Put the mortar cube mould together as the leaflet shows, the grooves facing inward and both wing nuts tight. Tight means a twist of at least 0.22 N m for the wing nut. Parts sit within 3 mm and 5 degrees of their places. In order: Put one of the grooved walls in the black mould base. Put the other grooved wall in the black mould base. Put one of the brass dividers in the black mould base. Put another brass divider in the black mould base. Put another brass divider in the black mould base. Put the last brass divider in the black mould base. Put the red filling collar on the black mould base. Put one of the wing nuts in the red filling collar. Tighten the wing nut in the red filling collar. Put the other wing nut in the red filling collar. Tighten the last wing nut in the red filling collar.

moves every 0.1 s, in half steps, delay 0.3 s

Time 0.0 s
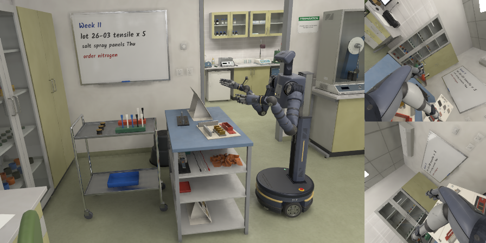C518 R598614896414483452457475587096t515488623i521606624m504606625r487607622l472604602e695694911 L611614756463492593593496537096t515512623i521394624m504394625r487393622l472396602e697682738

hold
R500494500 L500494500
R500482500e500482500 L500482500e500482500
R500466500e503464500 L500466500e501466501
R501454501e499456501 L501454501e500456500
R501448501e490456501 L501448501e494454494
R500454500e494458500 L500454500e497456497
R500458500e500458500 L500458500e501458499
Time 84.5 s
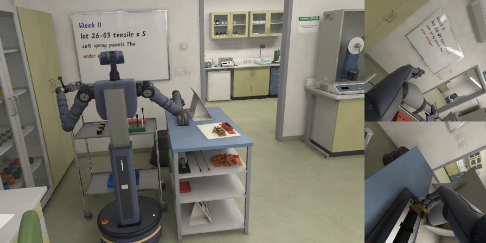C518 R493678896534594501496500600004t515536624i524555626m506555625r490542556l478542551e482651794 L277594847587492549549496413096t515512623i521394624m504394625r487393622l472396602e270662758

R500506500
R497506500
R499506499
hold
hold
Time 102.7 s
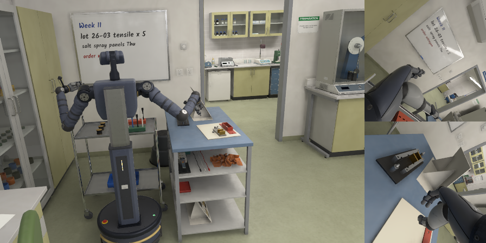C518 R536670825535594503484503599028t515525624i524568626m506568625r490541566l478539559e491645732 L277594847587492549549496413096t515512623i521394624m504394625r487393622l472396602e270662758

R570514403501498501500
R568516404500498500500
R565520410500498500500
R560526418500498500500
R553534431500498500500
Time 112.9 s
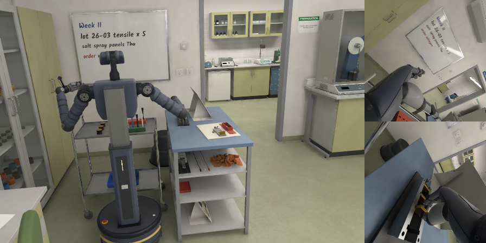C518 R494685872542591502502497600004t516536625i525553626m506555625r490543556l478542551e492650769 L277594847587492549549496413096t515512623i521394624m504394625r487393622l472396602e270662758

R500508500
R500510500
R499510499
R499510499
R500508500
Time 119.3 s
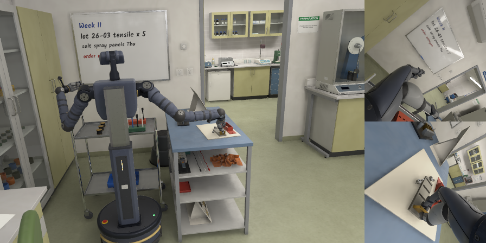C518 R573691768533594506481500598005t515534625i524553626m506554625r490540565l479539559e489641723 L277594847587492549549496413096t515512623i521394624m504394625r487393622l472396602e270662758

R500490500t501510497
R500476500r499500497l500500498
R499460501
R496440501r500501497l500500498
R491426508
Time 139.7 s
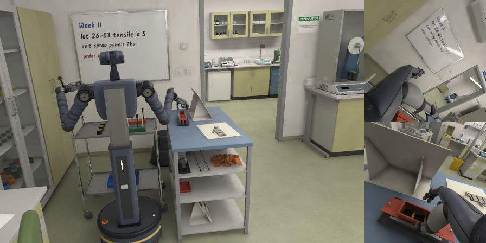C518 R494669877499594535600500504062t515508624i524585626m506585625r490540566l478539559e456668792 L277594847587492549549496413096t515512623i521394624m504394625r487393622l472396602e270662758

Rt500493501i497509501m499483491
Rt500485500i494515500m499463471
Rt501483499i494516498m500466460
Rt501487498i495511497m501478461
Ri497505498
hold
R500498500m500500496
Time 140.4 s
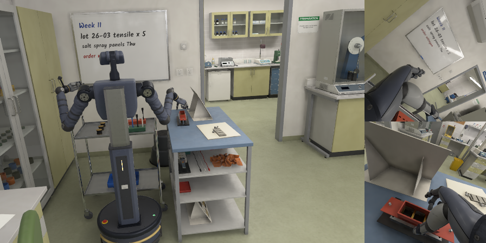C518 R494669877499594535600500504068t515492624i518602625m505547591r490540566l478539559e456668792 L277594847587492549549496413096t515512623i521394624m504394625r487393622l472396602e270662758

Rm500500498
hold
hold
R511500486497490500500t499507502i499487502
R524500468496478499500t499512502i499482502
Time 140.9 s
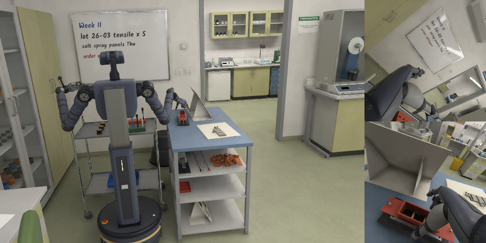C518 R494669877499594535600500504072t516488623i515605624m506544574r490540566l478539559e456668792 L277594847587492549549496413096t515512623i521394624m504394625r487393622l472396602e270662758

R538502448494464500500t500511501i500484501
R550502434493452499500t500511500i500489500e558500420
R555500425492446497500t500508499i500489500
R557500421492442497500t500510500i500488500
R557502421493442496500t500511500i500488500
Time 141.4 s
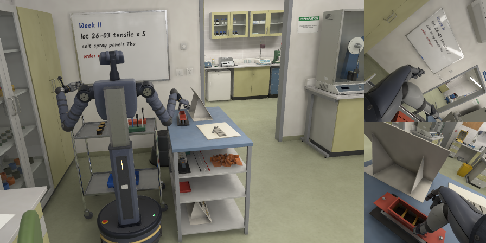C518 R502669867491595529596500529050t515501625i515586625m506544574r490540566l478539559e465669780 L277594847587492549549496413096t515512623i521394624m504394625r487393622l472396602e270662758

R557502421493442496500t500511500i500489500
R557500421493442493500t500510500i500494500
R557500421494442491500t500509500i500495500
R556502420496440493500t500510500
R556502420496440493500t500507499i501489498m500500499
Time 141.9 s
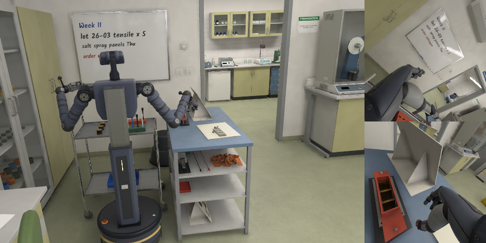C518 R517670844484598515566500575026t515516625i515570626m506543574r490540566l478539559e479664757 L277594847587492549549496413096t515512623i521394624m504394625r487393622l472396602e270662758

R556502420497442492500t500502500i500499500m500500501
R556502420497442492500t500502500m500500501
R554502418497440492500m500500501
R554502418499440490500
R556502420500442489500
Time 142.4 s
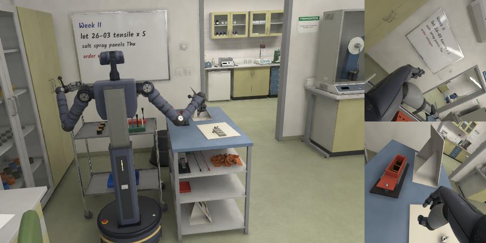C518 R533670821487599503516499599015t515524624i515566625m506543574r490540566l478539559e488654744 L277594847587492549549496413096t515512623i521394624m504394625r487393622l472396602e270662758

R556504420501442490500
R554510418503442492500
R551516421503444492500
R546528432503450492500
R537542446501460493500
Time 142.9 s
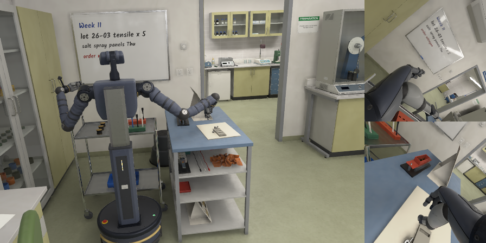C518 R549671799495600499461499592015t515526625i515567626m506543575r490540566l478539559e497641742 L277594847587492549549496413096t515512623i521394624m504394625r487393622l472396602e270662758

R520556469499476496500
R507562490
R501552499
R500536500
R500518500
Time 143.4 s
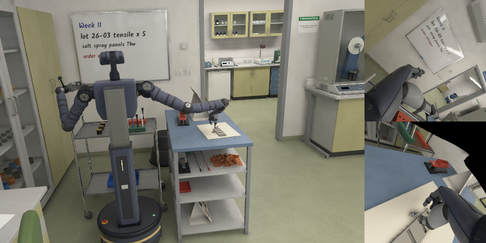C518 R557684787500600500435499576015t515526625i515567626m506543575r490540566l478539559e502633746 L277594847587492549549496413096t515512623i521394624m504394625r487393622l472396602e270662758

hold
hold
R499514501501502499500
R500530503501504499500
R501534501500504500500
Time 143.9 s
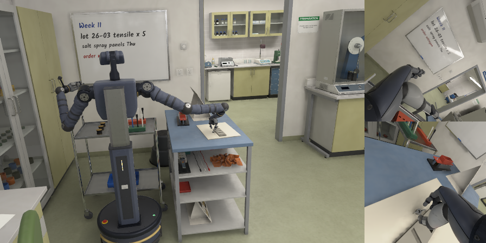C518 R557689787500600500435500576015t515526625i515567626m506543575r490540566l478539559e502634747 L277594847587492549549496413096t515512623i521394624m504394625r487393622l472396602e270662758

R501528501
R500516500
hold
Rt499499500
hold
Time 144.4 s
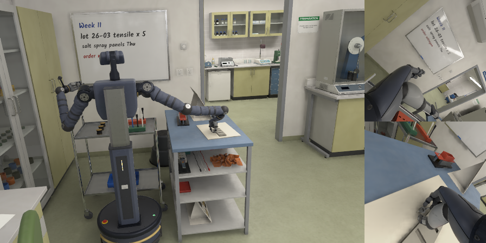C518 R557696787500600500437500578014t516526624i515567626m506543575r490540566l478539559e502636749 L277594847587492549549496413096t515512623i521394624m504394625r487393622l472396602e270662758

Rt499504500i500495500
Rt499505500i500494500
Ri500493500
Rt500505500i501493500
Rt500504500i501493500
Rt501500500i501493499
Rt501504498i501492497m500500499
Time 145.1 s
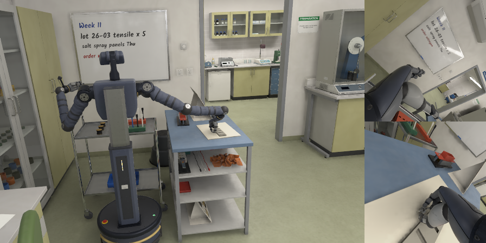C518 R557696787500600500437500578007t515531624i515563626m506543575r490540566l478539559e502636749 L277594847587492549549496413096t515512623i521394624m504394625r487393622l472396602e270662758

Rt501509497i502489496m500500497r500500497l501500498
R500502500t500511497i501491497
Rm500500497l501500497
Rm500500497r500500497
R500500500m500500497l501500498
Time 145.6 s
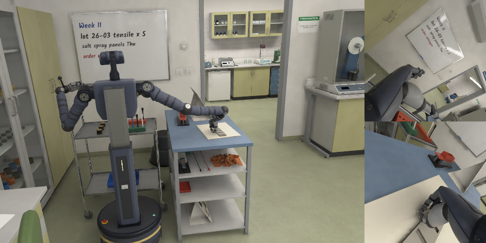C518 R557696787500600500437500578005t515531624i516559626m506544573r490540564l479539558e502636749 L277594847587492549549496413096t515512623i521394624m504394625r487393622l472396602e270662758

R500494500m500500497r500500497l500500498
R500478500t501508498i501493498m500500497r500501497l500500498
R500460500t501505499i501495499m500500497l500500498
R500438500l500501499
R497420503r500501500
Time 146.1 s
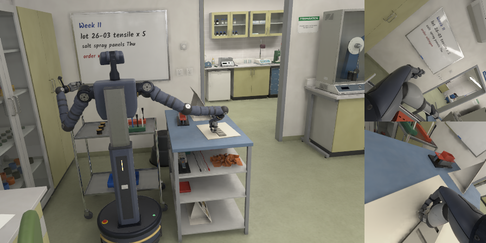C518 R557695787500600500437500578005t515532624i516559626m506544569r490540560l479540555e502636748 L277594847587492549549496413096t515512623i521394624m504394625r487393622l472396602e270662758

R489416511499498501500m500500501r500501501e504480476
R476422524499496501500e503480475
R453440546500494500500t500507498i501494497e497492475
R433460566500490500500t500508498i501493497m500500499e493504482
R420478576500488500500i501492497r500500499e493514496
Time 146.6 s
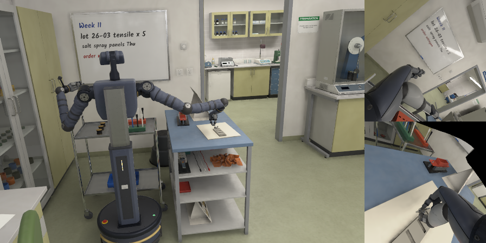C518 R555676789500600500436500577006t515531624i516560626m506544567r490542559l478540554e502632742 L277594847587492549549496413096t515512623i521394624m504394625r487393622l472396602e270662758

R418488582501488501500t501509498i501491498m500500498r500501498l500501499e493520507
R416494583501488501500t501510497m500501497l500501498
R416496583501488501500i501491497r500501498
R416498583501490501500m500501498r500501498
R418502584501490501500
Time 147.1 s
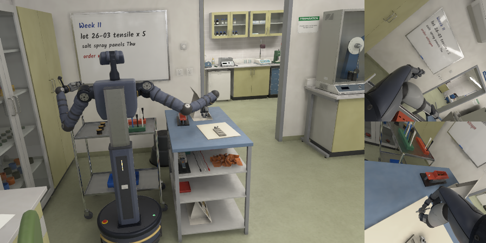C518 R536667808501600499429501570005t515532624i516560626m507544566r490542558l478541553e501635741 L277594847587492549549496413096t515512623i521394624m504394625r487393622l472396602e270662758

R418506584501488501500
R419508583501488501500e508494542
R420514579501488501500e507494544
R426520573501490501500e501504550
R440532562503492500500
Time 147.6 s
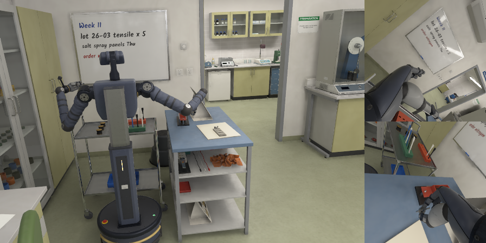C518 R512668831501600499422501562005t515532624i516560626m507545563r490543556l478541552e502636751 L277594847587492549549496413096t515512623i521394624m504394625r487393622l472396602e270662758

R455540548503494500500
R476540527
R494532511
R500520503t500507498i501491498l500500499
Rt500504499i501494499m500499501r500499501l501500500
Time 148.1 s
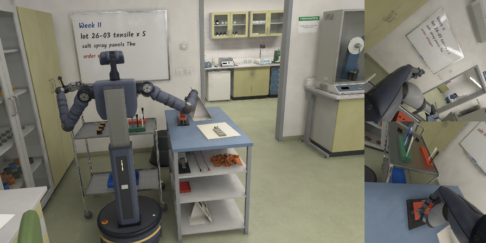C518 R495676847500600499417501555005t515533624i516560626m507545563r490543556l478541552e501638761 L277594847587492549549495413096t515512623i521394624m504394625r487393622l472396602e270662758

Rm500499502r500499502l501499502
Rm500499503r500499503
Ri501494498m500500503l500499502
R501500501503500503500
R503502503504500507500
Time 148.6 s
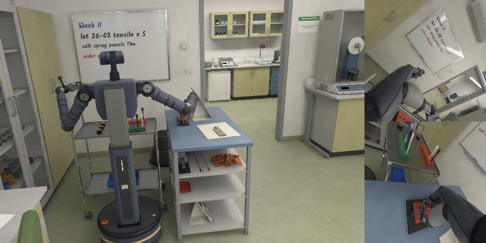C518 R495679847500600500417500556006t515532624i516560626m507544565r490542558l479541552e501639761 L277594847587492549549496413096t515512623i521394624m504394625r487393622l472396602e270662758

R503504503
R499506501
R499508501m500499501r500499501l501500501
R500508500
R501506499
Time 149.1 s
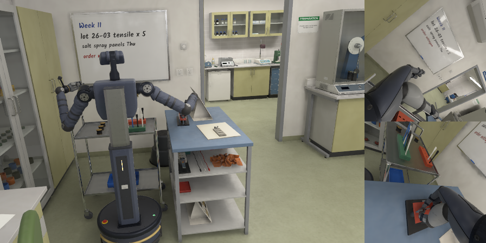C518 R496680848497600502417497556006t515532624i516560626m507544567r490542559l478540554e500640761 L277594847587492549549496413096t515512623i521394624m504394625r487393622l472396602e270662758

R500506500
R500504500
hold
hold
Rt500503499i500498499
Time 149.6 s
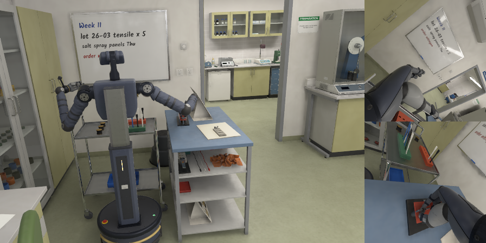C518 R495682848497600502417497556005t515532624i516560626m507543568r490541560l479540555e500640761 L277594847587492549549496413096t515512623i521394624m504394625r487393622l472396602e270662758

Rt501500500i500500501
Rt500498500i500501500
Rt500497500i500502500
Rt500496500i500504499
Rt500492500i500510499m500500502r500500501l500500501
Rt500486500i500516499r500499503l500499502
Rt500489500m500500502r500498503l500499503
Ri500507500m500500504r500499503
Rt500498500i499502500l500500502
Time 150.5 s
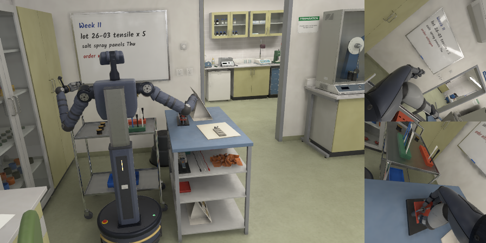C518 R495682848497600502417497556019t515523624i516570625m507543569r490541561l479540556e500640761 L277594847587492549549496413096t515512623i521394624m504394625r487393622l472396602e270662758

Rm500500503r500500502l500500502
hold
R506500497499498499500r500500502
R514498492497498494500
R525496494497502494500
R533496504499506499500
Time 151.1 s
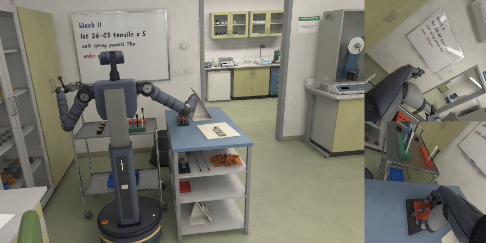C518 R496682848497600502417497555030t515516624i515578625m507543574r490540565l479539559e500640761 L277594847587492549549496413096t515512623i521394624m504394625r487393622l472396602e270662758

R537500503500508500500
R537500489500508500500i500498500
R528502472500508500500
R513502459500506500500i500495500
R493500456499506499500
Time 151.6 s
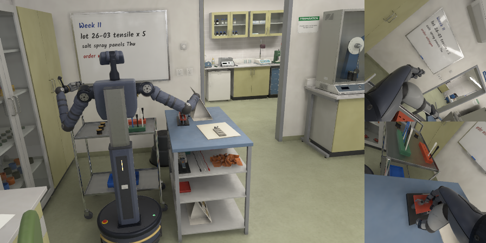C518 R503682847500600500419500559031t515516624i515580625m507543574r490540566l479539559e501638761 L277594847587492549549495413096t515512623i521394624m504394625r487393622l472396602e270662758

R473500465499508499500i501494500
R460502480500508500500i502494500
R455502497500506500500
R460504517499506501500
R474504534499506501500i501503501
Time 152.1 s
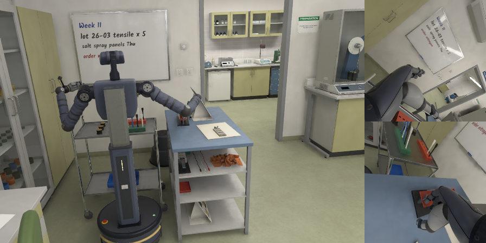C518 R503681838500600500424500565028t515516624i514575625m507543574r490540566l479539559e498642751 L277594847587492549549496413096t515512623i521394624m504394625r487393622l472396602e270662758

R494502542500506500500i501505501
R515500538499506499500i500506501
R531500526500508500500i499506500
R540500509501508499500
R538500487501508499500i498502499
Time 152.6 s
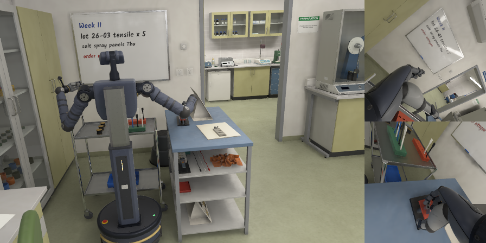C518 R497682844500600500428500569027t515516624i517573626m507543574r490540566l479539559e498642756 L277594847587492549549496413096t515512623i521394624m504394625r487393622l472396602e270662758

R528500469500508500500
R511502460500508500500i499497500e495504460
R492500458500508500500i500495500
R475500466500508500500i501493500
R459502479500506500500i502492500
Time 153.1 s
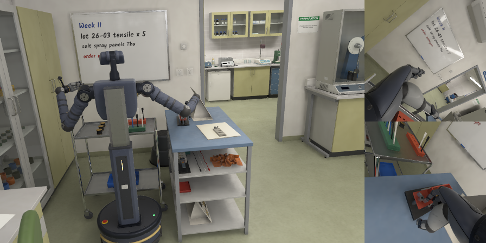C518 R505682843500600500433500574032t515516624i514583625m507543574r490540566l479539559e498642752 L277594847587492549549495413096t515512623i521394624m504394625r487393622l472396602e270662758

R452500497499504501500i502495500
R456502518497506500500i502498500
R473504535499506499500i502501500
R494504542500506500500i501504500
R515504535500506500500i500505501
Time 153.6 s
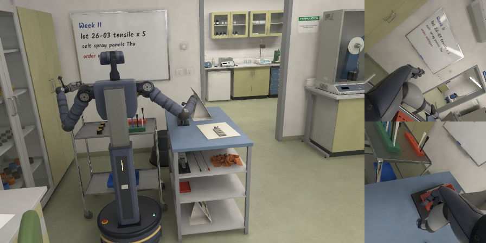C518 R497682838500600501439499579027t515516624i515573625m507543574r490540566l479539559e495645746 L277594847587492549549496413096t515512623i521394624m504394625r487393622l472396602e270662758

R531502523500508500500i499506501
R538498507500508500500i499506501
R540498489500508500500i499503500
R528500472500508500500i499500500
R510502459500508500500i499497499
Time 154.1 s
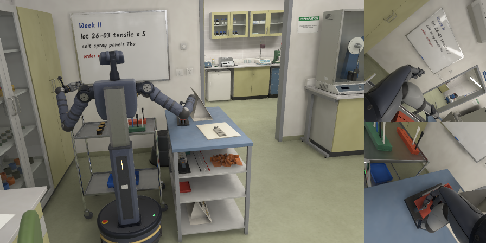C518 R499682846500600500444500583029t515516624i516578626m507543574r490540566l479539559e497644752 L277594847587492549549495413096t515512623i521394624m504394625r487393622l472396602e270662758

R492502458500508500500i499496499
R473502465500506500500i500494499
R459500481500506500500i501493500
R453500501499506499500
R457502520497506500500i502497500
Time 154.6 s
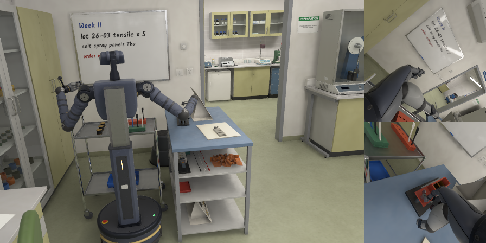C518 R503682838500600501451499587031t515516624i513581625m507543574r490540566l479539559e493647743 L277594847587492549549496413096t515512623i521394624m504394625r487393622l472396602e270662758

R472504534499506501500
R493504541500506500500i501503501
R514502540500506500500i500505501
R531502526500506500500i500506501
R540500509500508500500
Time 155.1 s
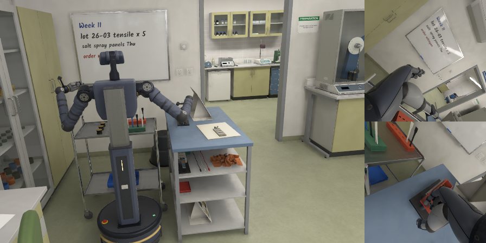C518 R494682841500600500457500590027t515516624i516572624m507543574r490540566l479539559e493648745 L277594847587492549549496413096t515512623i521394624m504394625r487393622l472396602e270662758

R538500487500508500500i499504500
R528500469500508500500
R510500459500508500500i498499500
R490500459500508500500i499497500
R473500467500508500500i499494500
